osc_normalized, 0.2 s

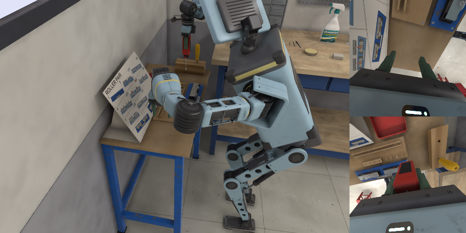R 462 -275 255, 1 -1 -100, -1 -100 1, 42. L 491 203 111, 0 0 -100, -100 1 0, 62. Base. Camera 210 1278 951, 16 -78 -61, -98 -21 1

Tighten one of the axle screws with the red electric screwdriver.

[-0.072, 0.286, -0.022, 0.000, 0.000, 0.000, 0.42, 0.000, 0.000, 0.000, 0.000, 0.000, 0.000, -0.13, 0.000, 0.000, 0.000]
